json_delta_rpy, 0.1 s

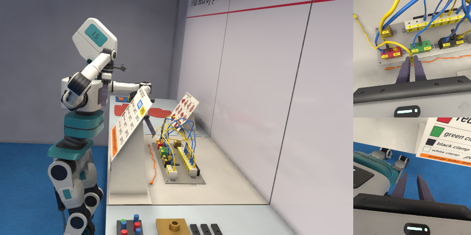R 211 -222 357, -5 -1 -100, 29 -96 0, 32. L 466 38 142, 48 11 -87, 21 -98 0, 12. Base. Camera 659 -1840 752, -3 97 -25, 99 6 11

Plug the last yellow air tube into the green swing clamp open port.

{"left": {"position": {"x": 14.9, "y": -9.0, "z": -2.0}, "rotation": {"roll": 1.2, "pitch": -4.1, "yaw": 0.5}, "grip": 0.00}}
